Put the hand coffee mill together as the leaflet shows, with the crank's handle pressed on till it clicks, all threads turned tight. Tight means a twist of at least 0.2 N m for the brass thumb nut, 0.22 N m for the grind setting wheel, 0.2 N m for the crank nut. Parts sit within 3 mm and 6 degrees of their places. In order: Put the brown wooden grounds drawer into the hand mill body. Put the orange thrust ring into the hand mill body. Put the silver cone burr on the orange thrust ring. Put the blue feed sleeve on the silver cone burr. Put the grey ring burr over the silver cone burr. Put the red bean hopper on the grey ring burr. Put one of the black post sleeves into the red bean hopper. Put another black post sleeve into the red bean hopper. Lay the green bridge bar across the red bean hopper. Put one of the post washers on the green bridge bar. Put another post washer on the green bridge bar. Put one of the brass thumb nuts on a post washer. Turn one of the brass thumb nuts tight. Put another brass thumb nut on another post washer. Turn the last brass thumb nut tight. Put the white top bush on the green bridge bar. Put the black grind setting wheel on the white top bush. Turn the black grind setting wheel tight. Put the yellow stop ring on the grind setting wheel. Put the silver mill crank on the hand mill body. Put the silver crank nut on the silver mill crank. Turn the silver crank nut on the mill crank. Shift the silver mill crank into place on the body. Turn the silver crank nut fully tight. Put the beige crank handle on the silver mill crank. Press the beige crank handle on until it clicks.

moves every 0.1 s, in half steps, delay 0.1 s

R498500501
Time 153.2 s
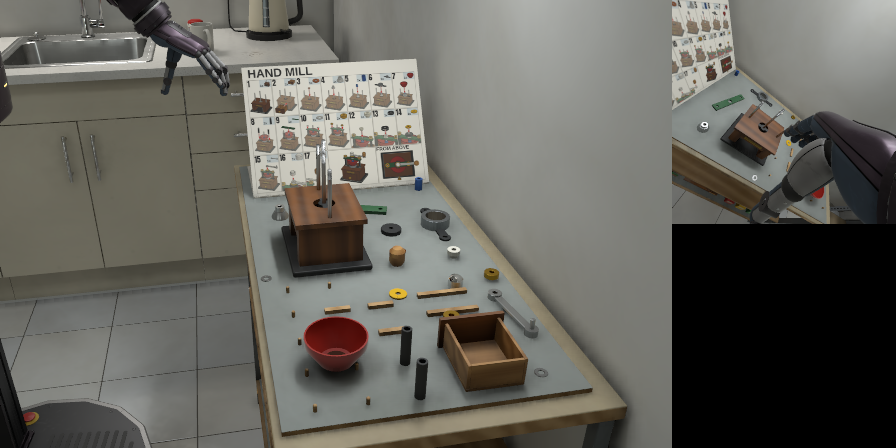C527 R438575529500600501600500507081t513490603i518589604m503590605r489590602l476588586e403498468

hold
Ri501500500r500491501l500498501
Rm501500500r500464495l502480506
Ri502500500m502500500r502446473l505455497
R498498504r502457456l506449473
Rl503468461
Rl502490471
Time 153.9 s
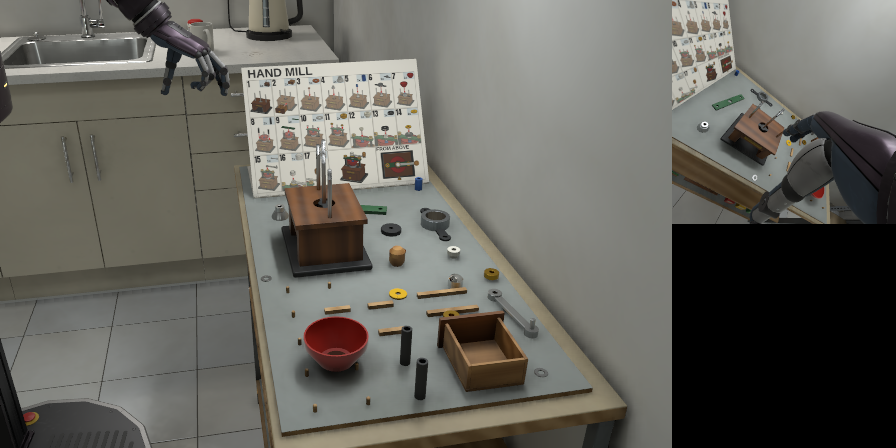C527 R438575529500600501600500507081t513490603i520589604m505590605r491536577l481542582e403499468

Rl500500486
Rt500501500i500499500m500499500r500501496
R498500487500496500500t500512501i500485501m500488500l500500497
R496500466500490500500t500512501
R493500437500480500500t500514501i500487500m500488500
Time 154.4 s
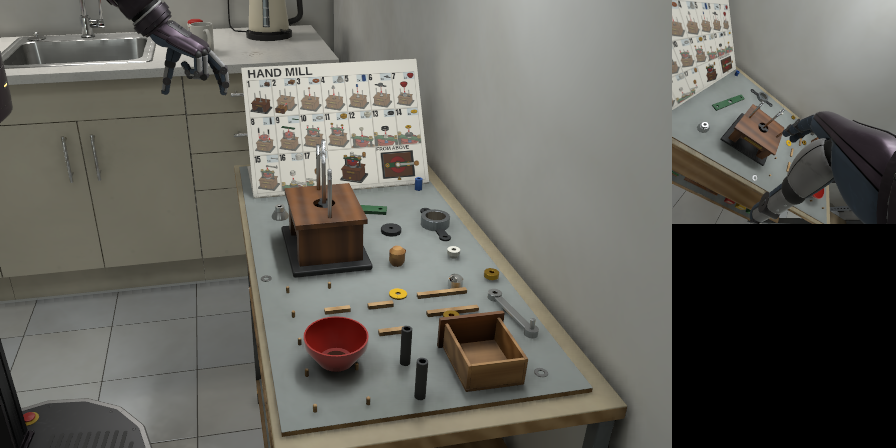C527 R438575527500600501600500509073t513496604i520580606m505583605r491534556l482532551e403499464

R490500412500474500500t500513500i500489500m500488500r500500499e471532381
R488500399500470500500t500513500i500488500m500488500e464562354
R489500393500468500500t500513500i500488500m500488500e449576350
R489500393498468501500t500511500m500488500e436586359
R489498396498468501500t500508500i500495500m500495500e425590374
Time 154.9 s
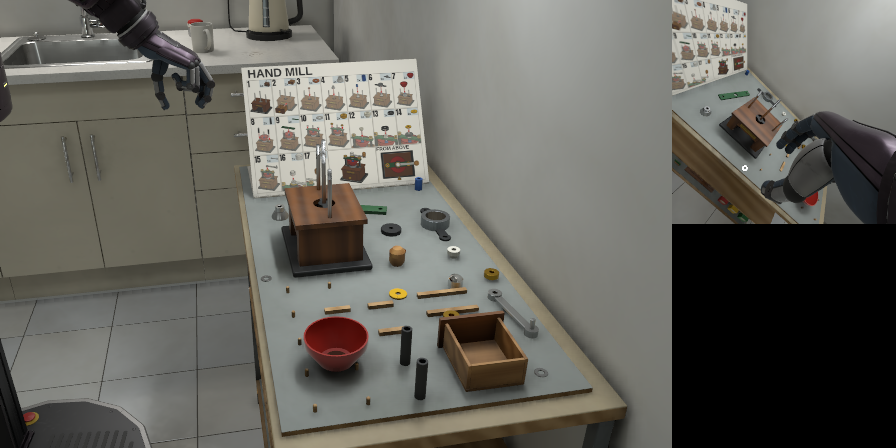C527 R436575508500600501596500528038t513514605i520563605m505566605r491534556l482532550e396509439

R488498399498468501500t500503500i500496500m500495500e419596391
R489500400500468500500i500499500m500498500
R491500414499474498500t501512497i499493499m500492498r500500499l501501499
R493500437499480498500t500502499i500499499m500498499r501500500l501500500
R496500466497488500500t500499500i500501500
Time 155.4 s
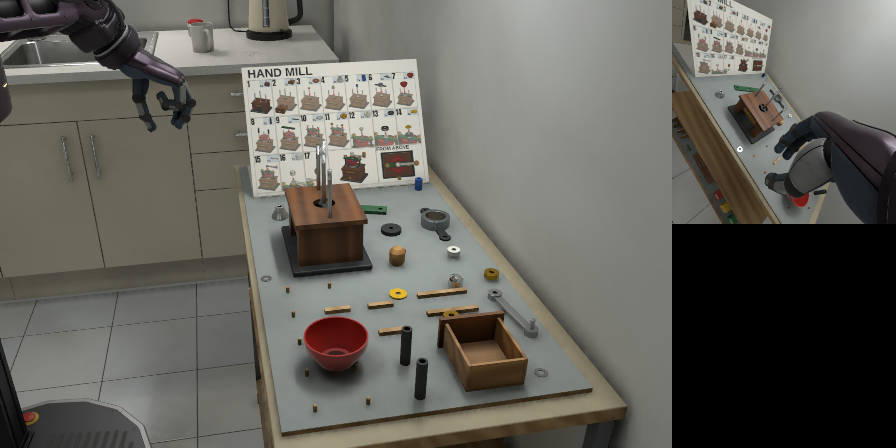C527 R434575483500600501586499551021t513523604i520556605m505557605r491534555l482533550e378529414

R498500487498494501500i501503501m500502501
Rr499500500
Rr499500500
hold
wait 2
R501498504
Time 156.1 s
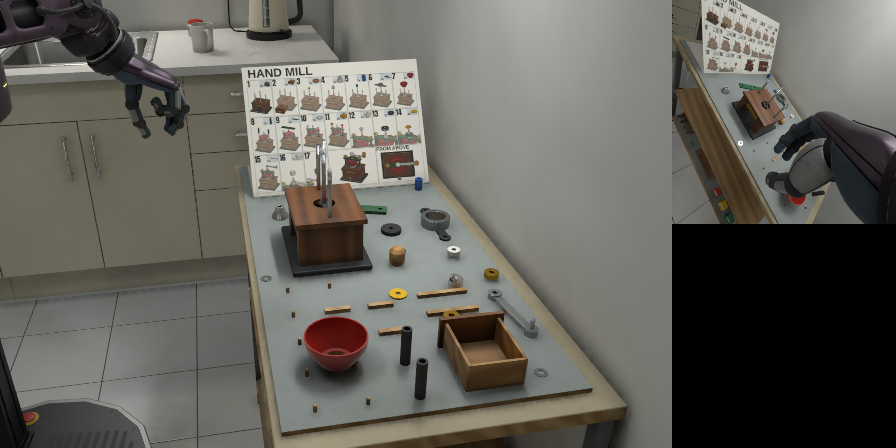C527 R434575478500600500583500556022t513522604i520557606m505557605r491534555l482532550e374533412

hold
hold
hold
B501500501
B504499507
B510498518
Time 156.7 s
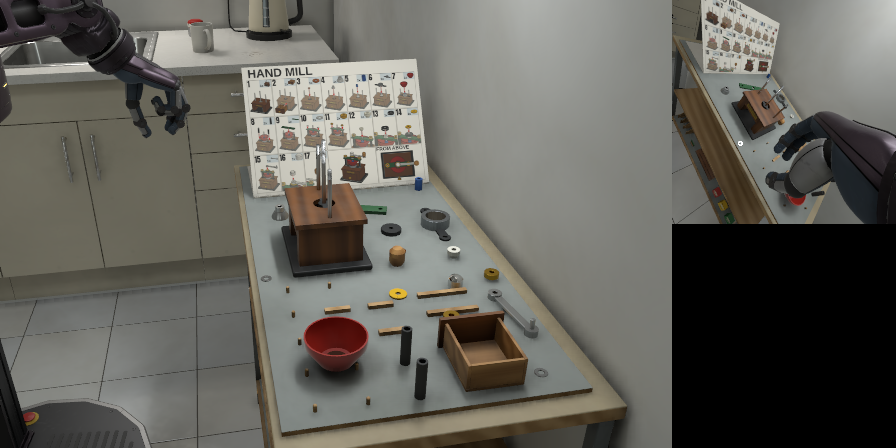C527 R434575478500600500583500556022t513522604i520557606m505557605r491534555l482532550e376532412

B518496531
B525495544
B532494555
B536494563
B541493570
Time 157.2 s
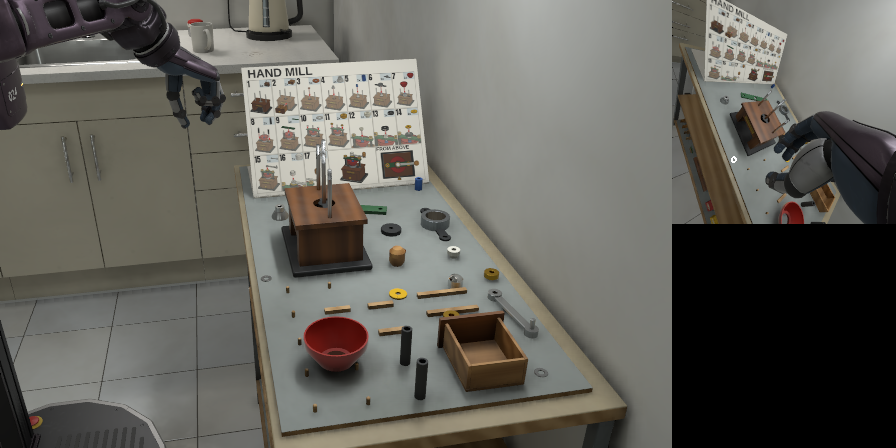C527 R448575490500600500575500566022t513522604i520557606m505557605r491534555l482532550e398532418

B544493577
B545493579
B547493582
B546493580
B545493578
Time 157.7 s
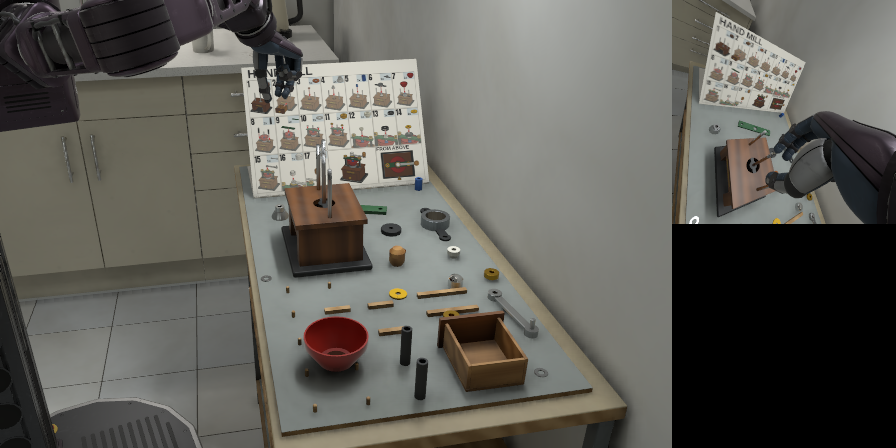C527 R475575524500600500555500584022t513522604i520557606m505557605r491534555l482532550e446532440

B542493573
B537493564
B532494556
B526495546
B520496535
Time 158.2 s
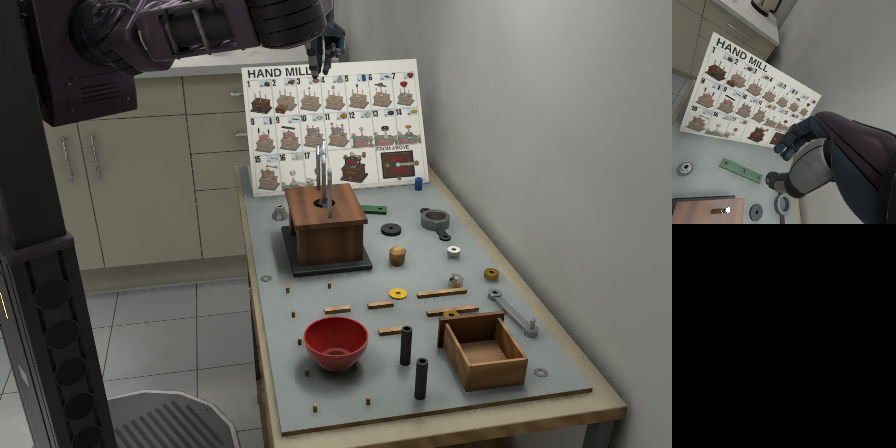C527 R491575562500600500532500595022t513522604i520557606m505557605r491534555l482532550e483532472

B513498522
B506499510
hold
hold
hold
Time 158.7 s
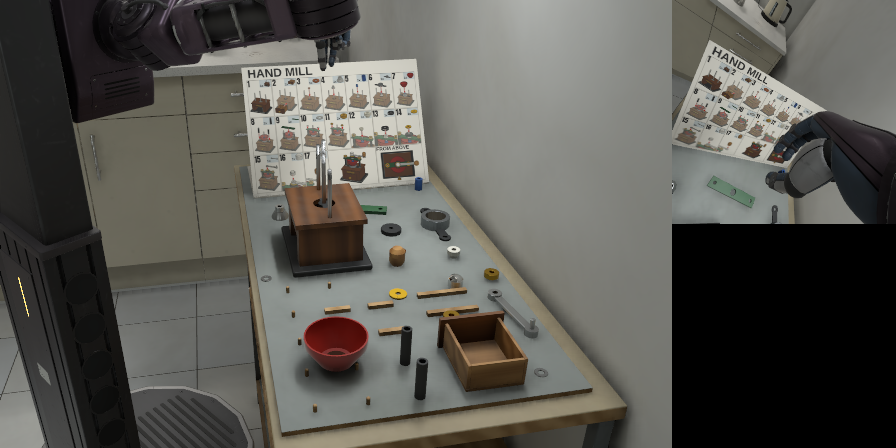C527 R493575573500600500525500597022t513522604i520557606m505557605r491534555l482532550e492532483

hold
hold
hold
hold
R508508480500514500500
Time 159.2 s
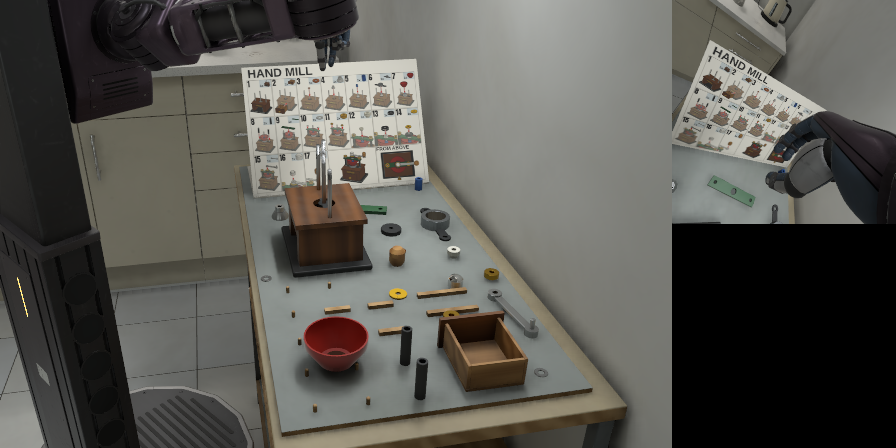C527 R493575573500600500525500597022t513522604i520557606m505557605r491534555l482532550e492532483

R518520456500530500500
R530534428500548500500
R539540412500560500500
R542544403499568498500
R544546401499570498500
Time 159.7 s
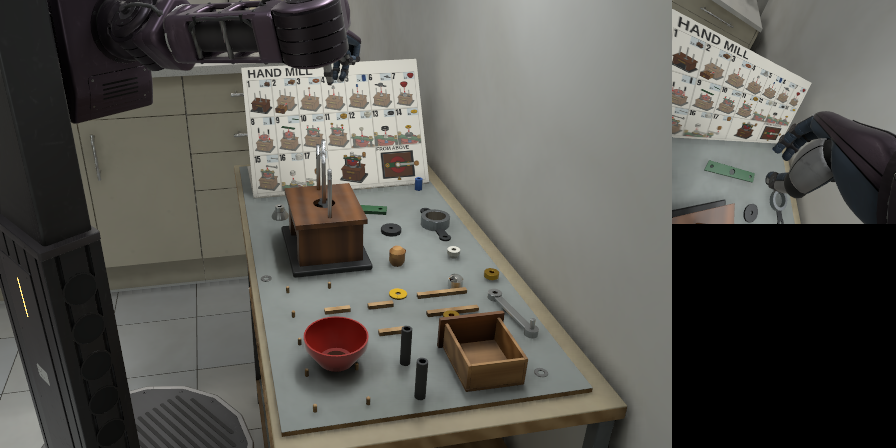C527 R499580561499600501550500586022t513522604i520557606m505557605r491534555l482532550e488542473

R544548401499570498500
R545548400498570501500e449544451
R546548398498570501500e447520452
R547546396497570500500e451502458
R547546399497570500500e460494467
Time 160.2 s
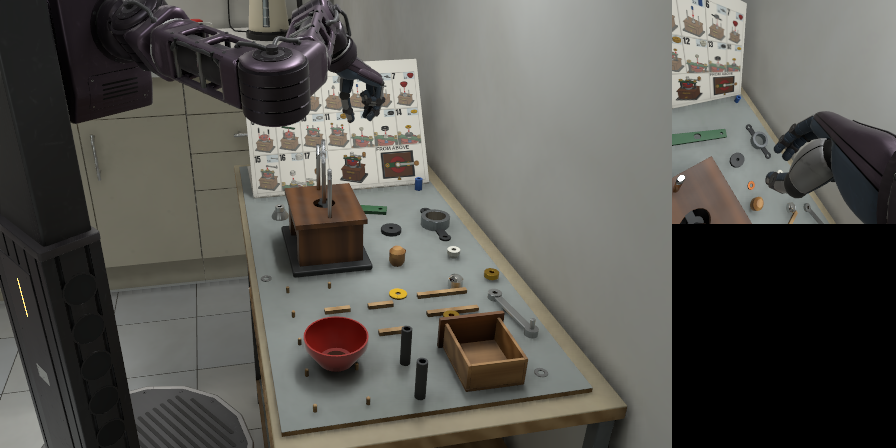C527 R510592537499600501589500545022t513522604i520557606m505557605r491534555l482532550e476555460

R547546399497570500500e468488476
R546548402499570498500e477478482
R547548399499570498500e486470488
R546546402499570498500e498470494
R547546399497570500500
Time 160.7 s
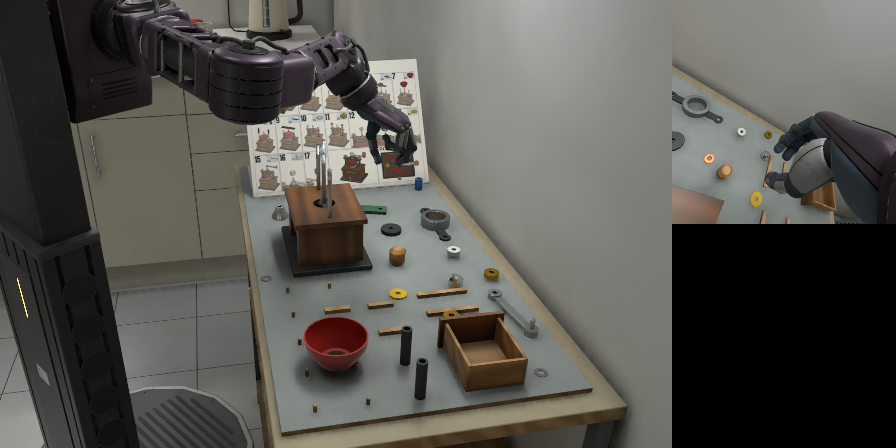C527 R523604510500600501599500483022t513522604i520557606m505557605r491534555l482532550e469550453

R548548401497570500500
R546548402497568500500
R546546402500568500500
R545546400500570500500
R546546402499570498500e538498527
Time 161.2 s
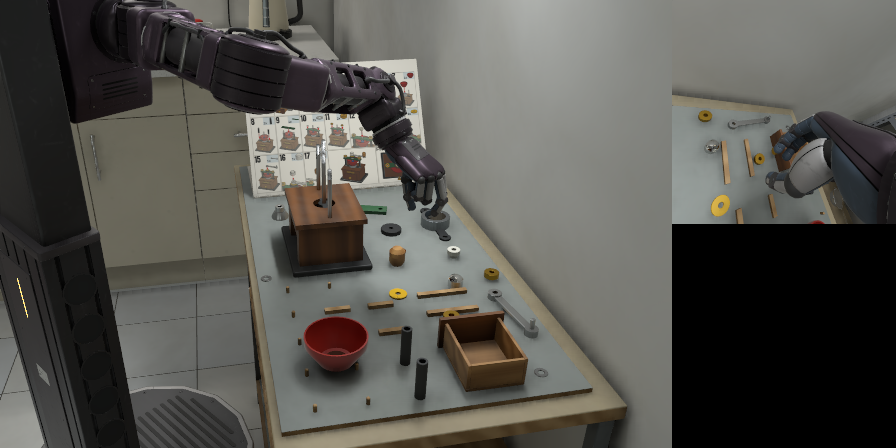C527 R534614488500600500577501436022t513522604i520557606m505557605r491534555l482532550e471549455

R546546402497570500500
R546548405497568500500
R544554409500564500500
R532564434499548498500
R520572459499530498500
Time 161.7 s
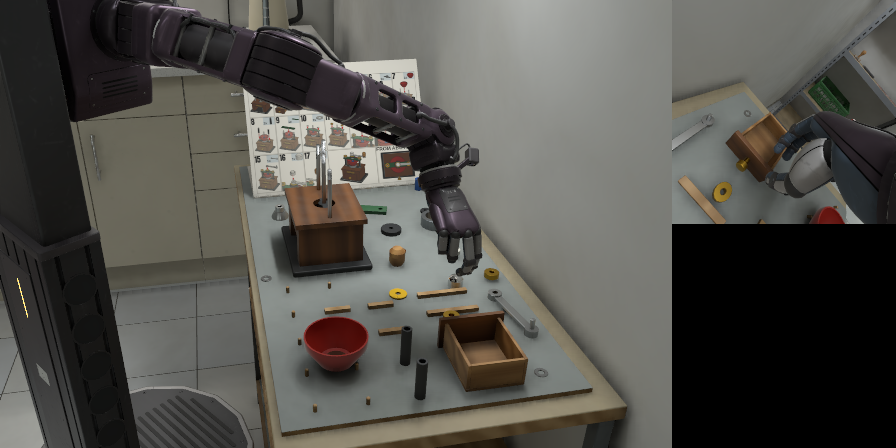C527 R545626464499600500530501405022t513522604i520557606m505557605r491534555l482532550e481551464

R509562484499514498500
R502542496
R497520502
R497506502
hold
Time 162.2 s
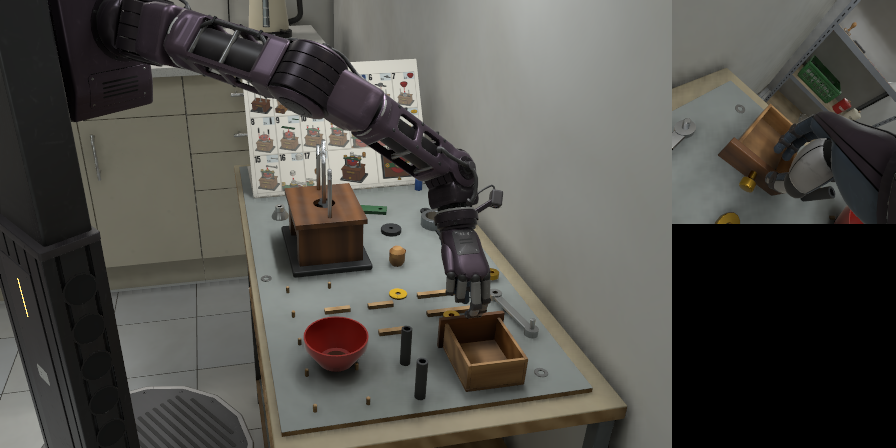C527 R548639458500600500517500401022t513522604i520557606m505557605r491534555l482532550e488556473

hold
hold
R508498501
R516498501
R514498502
hold
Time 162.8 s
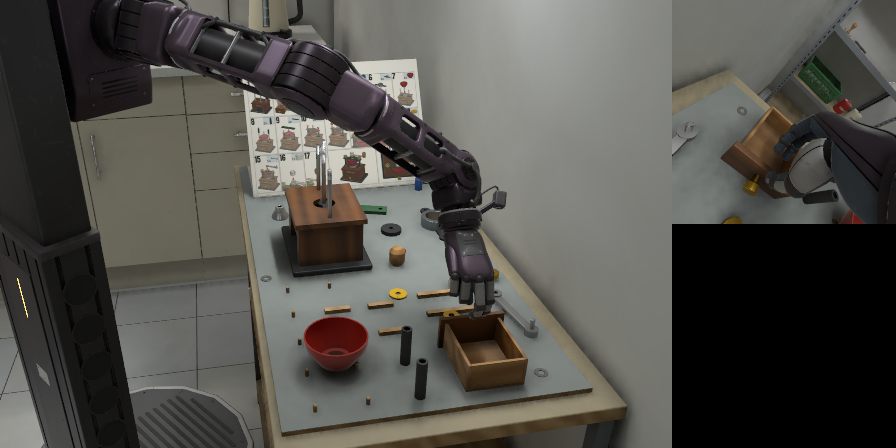C527 R550639458500600500517500401022t513522604i520557606m505557605r491534555l482532550e489557475

hold
hold
hold
R497514502
R497528502
R497536502
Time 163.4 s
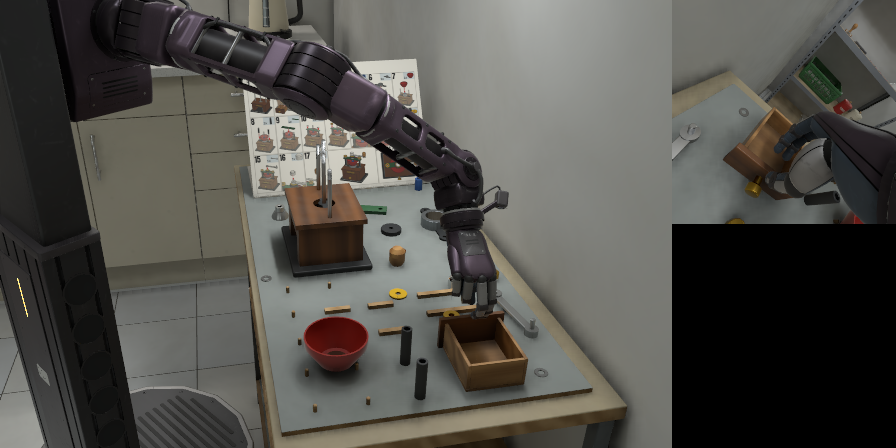C527 R551640458500600500517500401022t513522604i520557606m505557605r491534555l482532550e490558476

R498532501
R498520501
hold
Rt500501500
Rt500505500i500493500m500495500
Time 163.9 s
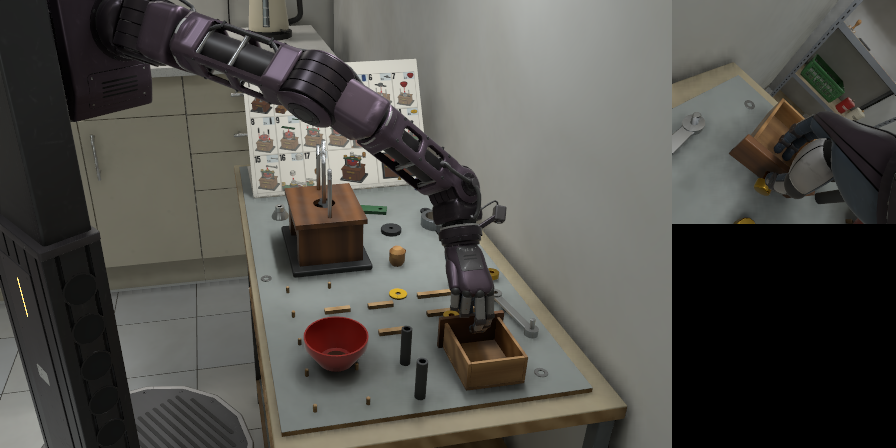C527 R550646458500600500517500401023t513521604i520557606m505557605r491534555l482532550e491561479

hold
Ri500493499m500495500
Rt500505500i500493499m500495500
Rt500505500i500494500m500495500
R498504501498500501500t500506500m500495500
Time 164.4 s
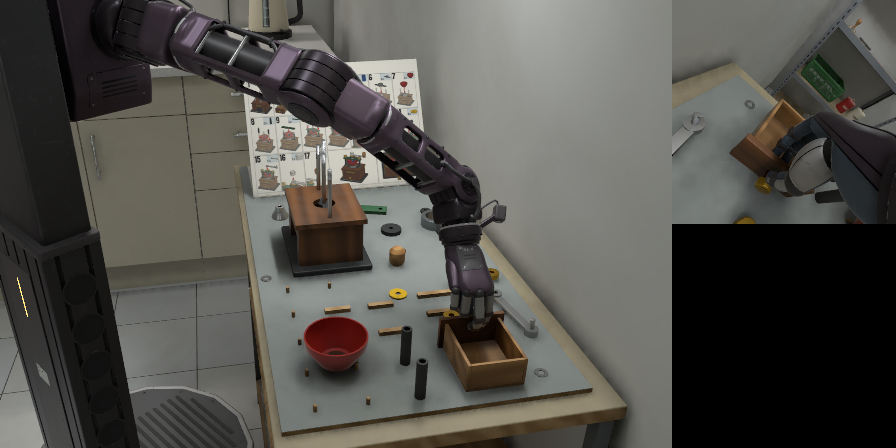C527 R551645459500600501517501401013t512523605i521547605m505550605r491534555l482532550e491561479

Rt500508500i499500500m500495500
Rt500509499m500495500
Rt500511499m500500499
Rt500513498m500500499
hold
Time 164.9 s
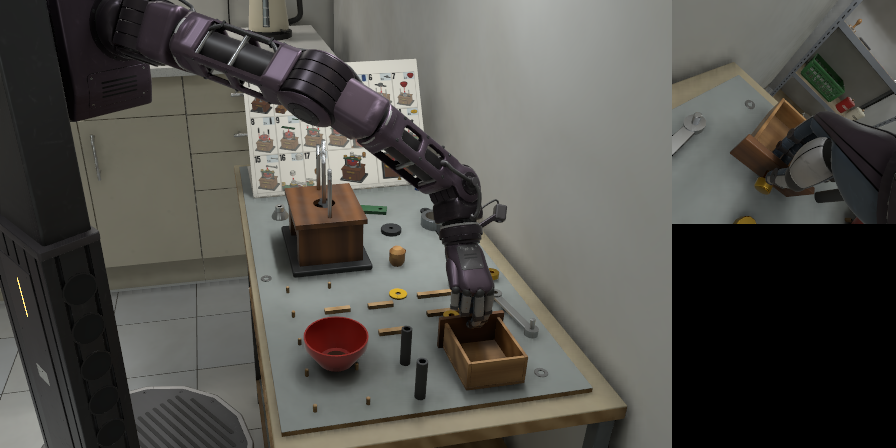C527 R551645459500600501517501401010t512524606i520547606m505546606r491534555l482532550e491561480

Rt502520493i499492497m499491496r500500499l500500499
Rt504531486i497486494m499485492r500500497l500500498
R497500500t506537478i496482491m498481489
Rl501500498
Rr500500498l501500498
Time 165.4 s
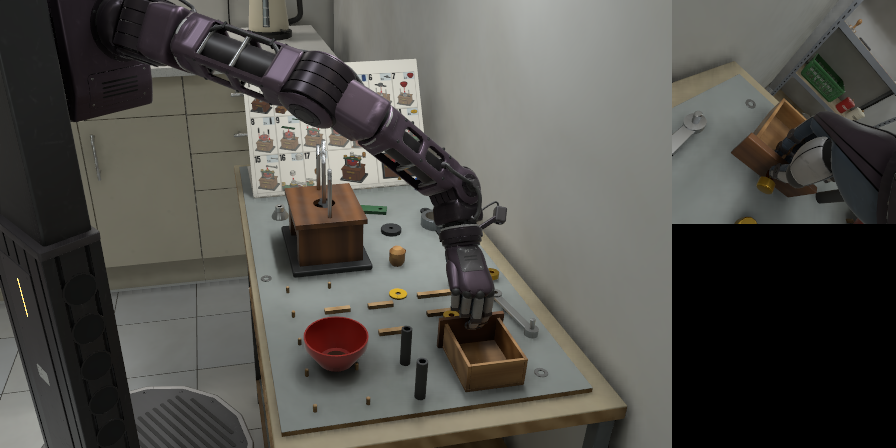C527 R551646459500600500517500401002t512531605i519546605m503546605r492534553l482533548e491562480

Rt505535479r500500498
Rr500500498l500500498
hold
Rr500500498l500500498
R498486501
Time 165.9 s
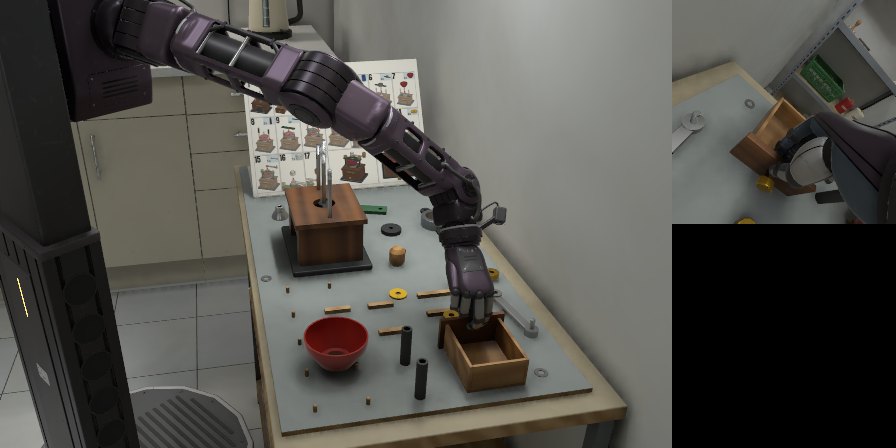C527 R550646458500600500517500401002t513531605i521546605m506546605r492533550l482533545e491562480

R498460501
R497428502500498500500r500501498l500501499
R491398504500496500500
R475386510499482498500
R456386521498464497500t505534480m497480487r500501499l500501499
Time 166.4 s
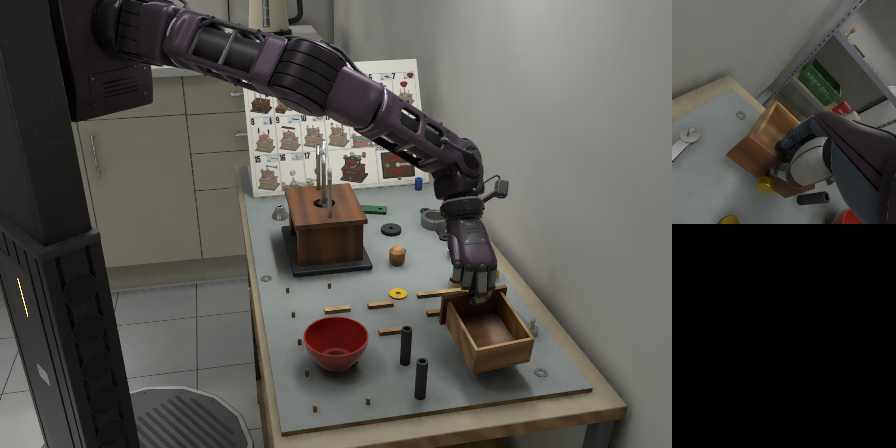C527 R550632459500600500519500402002t512532604i521546605m506547606r492534548l482534544e488555473

R440394529495448493500
R432396535495438493500
R429400537495436493500
R428400540495434493500
R430402539495436493500i495482491r499501499l500501500
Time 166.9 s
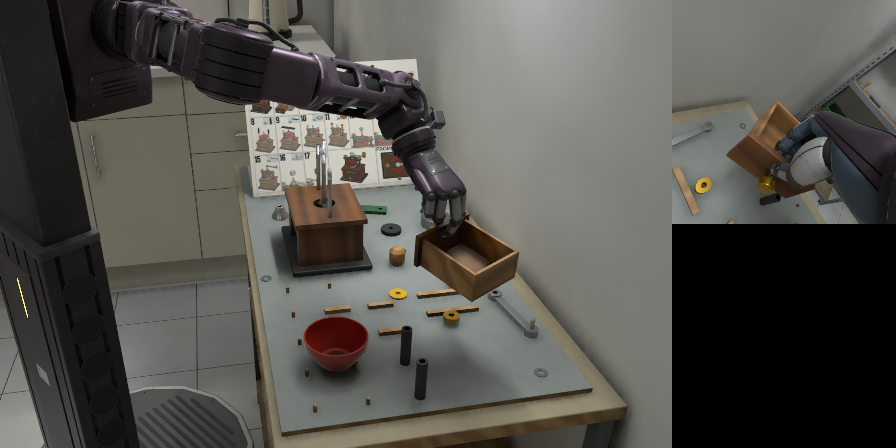C527 R536607466506600498559495420002t512532604i521546605m506547606r492535547l482534543e466545452

R431402538495436493500
R429402537495434493500
R429402537495434493500
R430402539495434493500
R430402539495434493500e394474495
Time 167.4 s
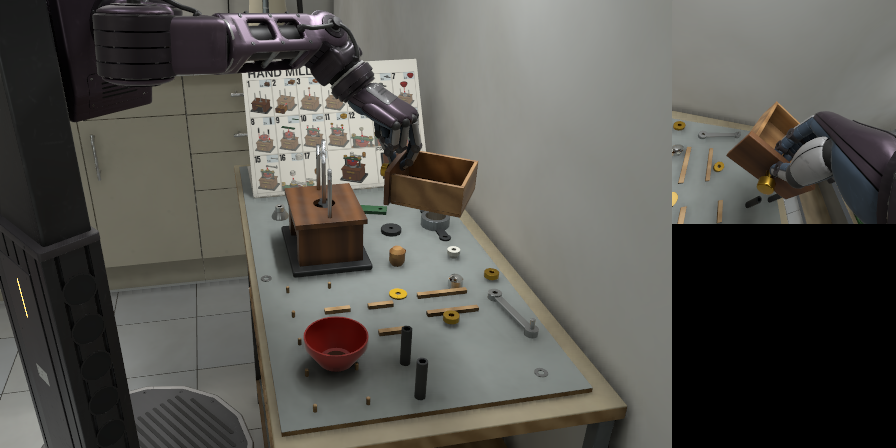C527 R519583474513599498591487461002t512532604i520546605m506547606r491536547l481535543e441537442

R433402540495434493500e403496497
R434402538495436493500e423534495
R442412536497442495500e454554493
R455434529498454497500e482552495
R472460519499472498500t506533481m498479487e491528497
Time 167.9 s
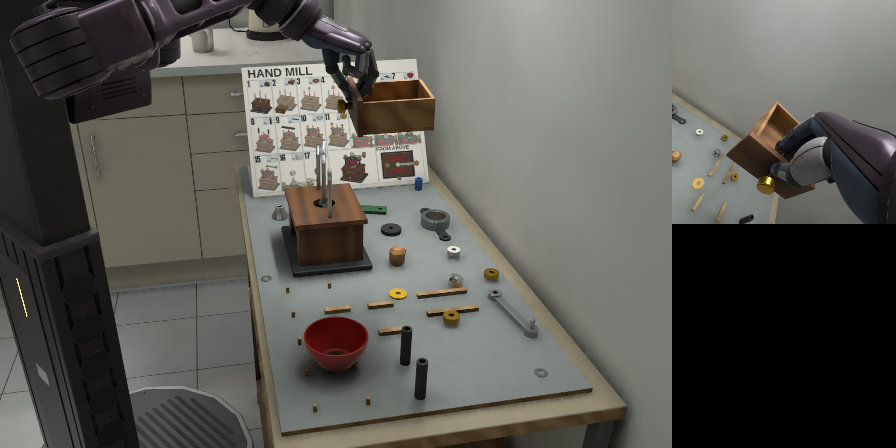C527 R503561481518598502598481510002t512532604i520546605m506547606r491536547l481535543e420539440

R489480512502486499500
hold
hold
hold
hold
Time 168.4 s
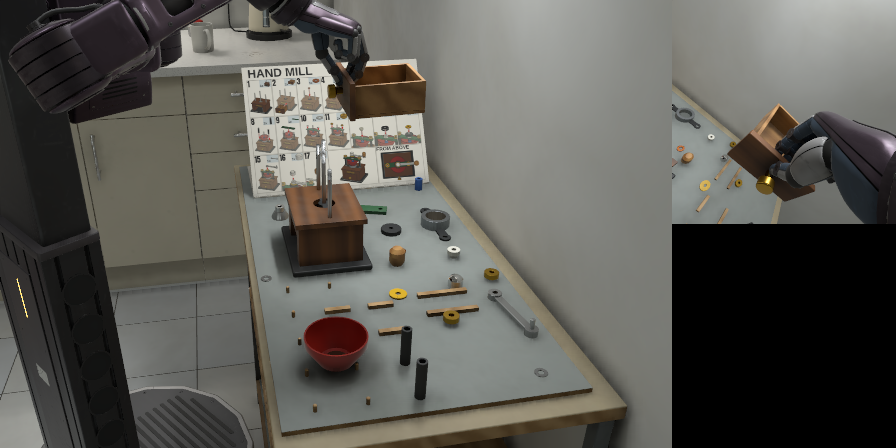C527 R501558483519598504596481518002t513532604i520546605m505546606r491536547l481535543e419543440

hold
R502498506
hold
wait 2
R500500503
B499506500
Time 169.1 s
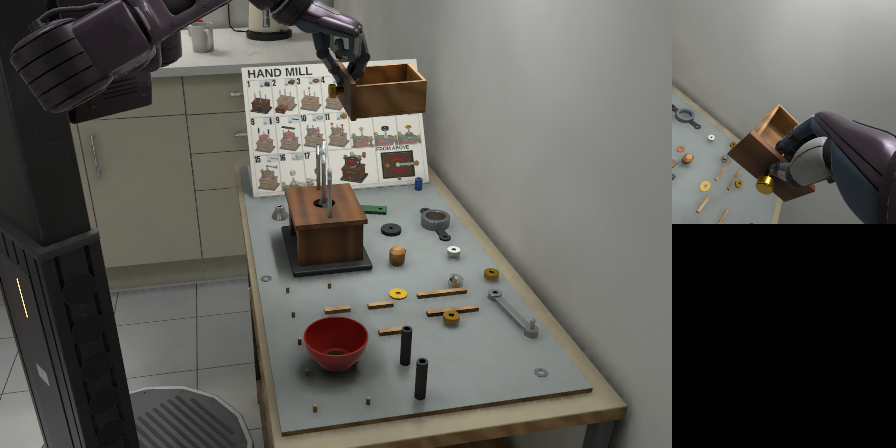C527 R501558483519598504596481518002t513532604i520546605m505546606r491536547l481535543e420543440

B498518500
B496531500
B495543499
B493552499
Rt504533482i495481490m498479486 B493559499
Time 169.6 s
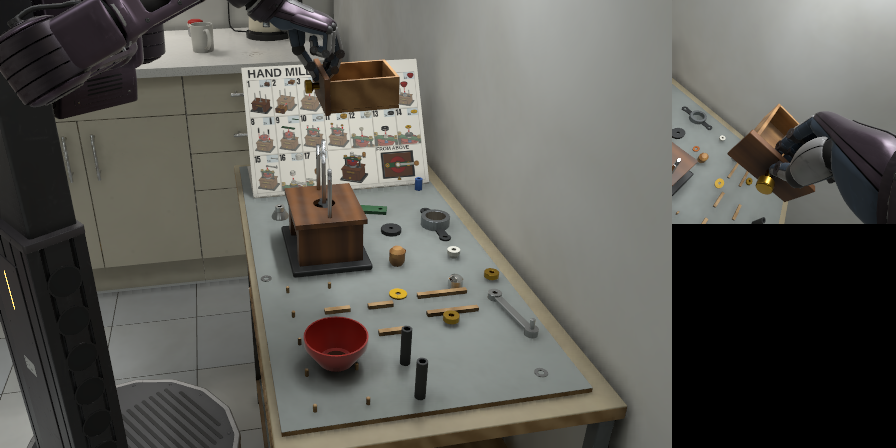C527 R490558491519598504596481518002t513532604i520546605m505546606r491536547l481535543e410543447

B492564500
B492567500
B492566500
B492562499
B493555499
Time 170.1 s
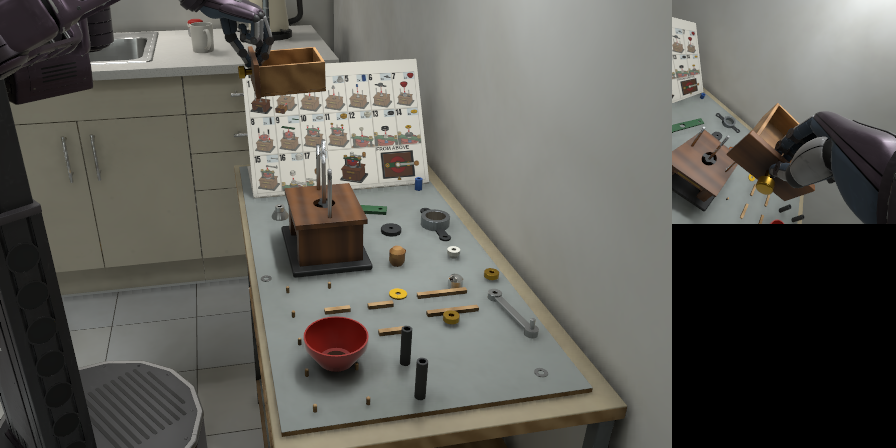C527 R463558512519598504596481518002t513532605i521546605m506546606r491536547l481535543e384543467

B494548500
B496536500
B497525500
hold
hold
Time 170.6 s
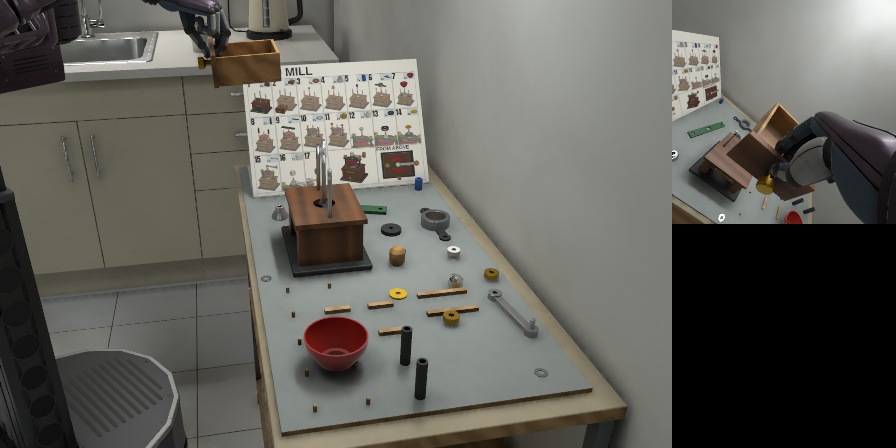C527 R447558525519598504596481518002t513532605i521546605m506546606r491536547l481535543e366543481

hold
hold
hold
hold
hold
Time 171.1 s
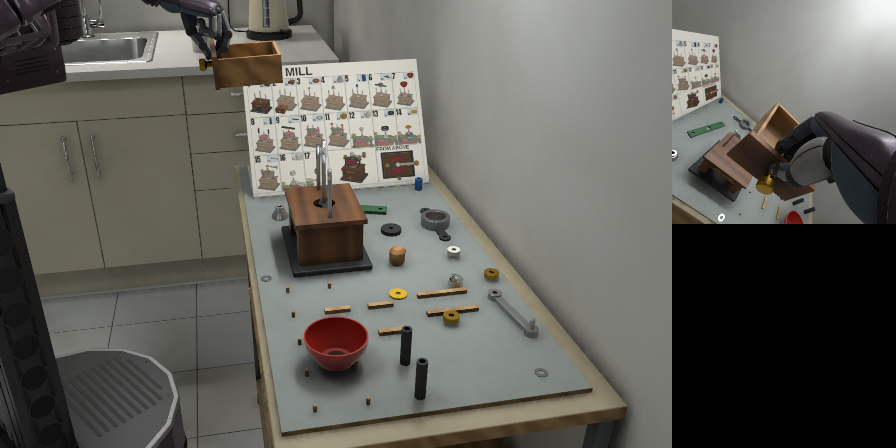C527 R448558524519598504597481518002t513532605i521546605m506546606r491536547l481535543e366543481

hold
hold
hold
hold
hold
R500506503e500508500
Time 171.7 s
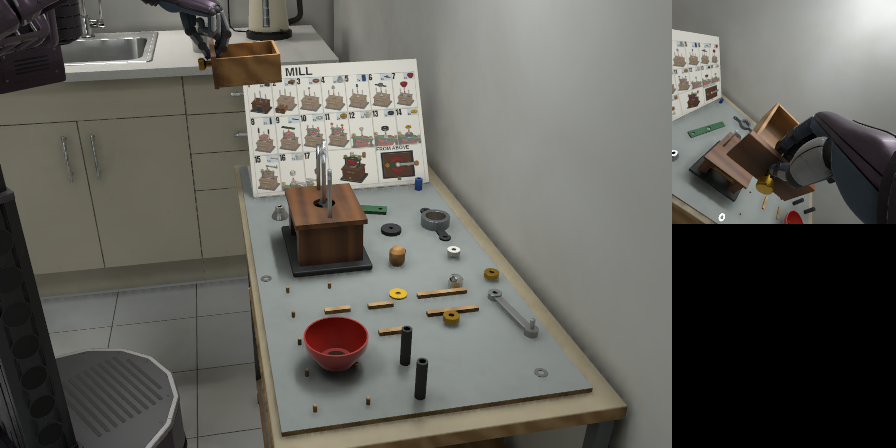C527 R448558524519598504597481518002t513532605i521546605m506546606r491536547l481535543e366543481

R500522503e500524500
R500540503e497540500
R501552504e498548501
R501552504e500550500
R501550504e500550500
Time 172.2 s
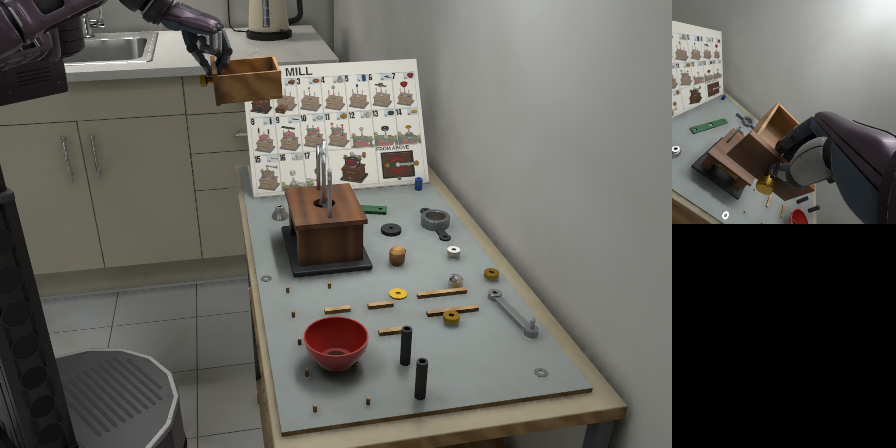C527 R448566524519598504597481518002t513532605i521546605m506546606r491536547l481535543e365549481

R500540503e503548500
R500524503t504533482i495481490m497479485e503532500
Re503514500
hold
hold
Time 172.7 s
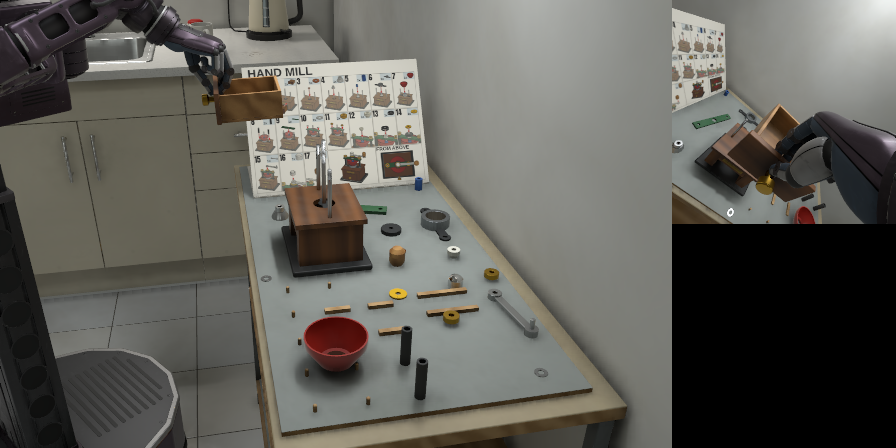C527 R448573524519598504597481518002t513532605i520546605m506546606r491536547l481535543e366558481

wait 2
B500500498
B500500488
B500501472
B500501454
B500501441
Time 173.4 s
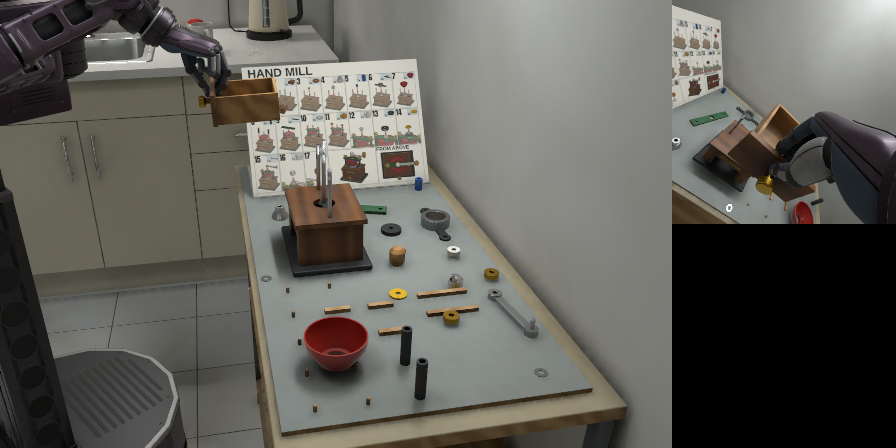C527 R446573520519598503597481514002t513532605i520546605m506546606r491536547l481535543e362558480

B500502434
B500502431
B500502434
B501501442
B501501456
